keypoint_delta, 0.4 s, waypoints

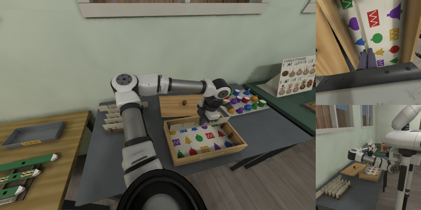R 237 470 345, -4 100 -1, 19 0 -98, 2. Base. Camera 582, 0 70 72, 100 0 0

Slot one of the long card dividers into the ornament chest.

R498517500502500496500500504 B500500500
